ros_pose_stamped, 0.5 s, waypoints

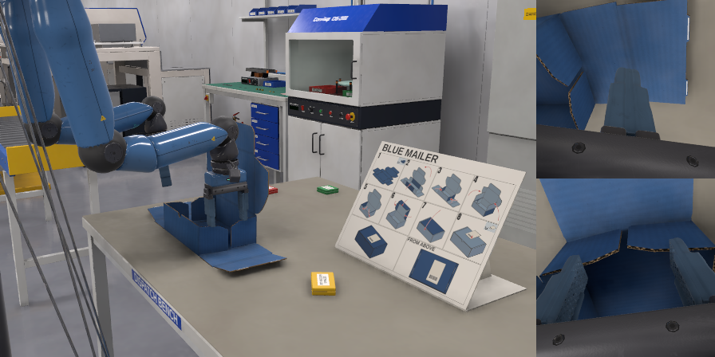R 461 -128 887, 2 0 -100, -100 0 -2, 80. L 429 220 909, 7 -18 -98, 37 92 -15, 0. Base. Camera -146 -1398 1342, 48 84 -24, 87 -50 -1
right_pose: {position: {x: 0.4610, y: -0.1279, z: 0.8868}, orientation: {x: -0.707, y: 0.707, z: -0.005, w: 0.006}}
right_gripper: {position: 0.0796}
left_pose: {position: {x: 0.4293, y: 0.2199, z: 0.9092}, orientation: {x: 0.187, y: 0.978, z: -0.084, w: 0.050}}
left_gripper: {position: 0.0000}
base: {forward: 0.0000, left: 0.0000, turn_left: 0.000}

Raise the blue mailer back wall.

right_pose: {position: {x: 0.4616, y: -0.1286, z: 0.8783}, orientation: {x: -0.707, y: 0.707, z: -0.001, w: 0.001}}
right_gripper: {position: 0.0800}
left_pose: {position: {x: 0.4593, y: 0.3066, z: 0.8502}, orientation: {x: 0.000, y: 0.985, z: -0.175, w: 0.001}}
left_gripper: {position: 0.0003}
